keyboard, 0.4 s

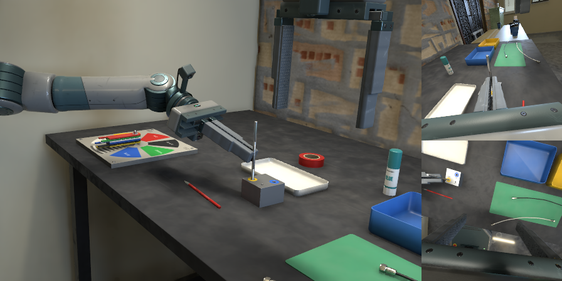R 153 115 582, 0 100 0, 65 0 -76, 128. L 83 253 806, 73 34 -59, -63 0 -78, 5. Camera 343, 1 27 96, 100 -4 0

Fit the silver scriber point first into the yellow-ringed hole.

L> f2 w1 z31
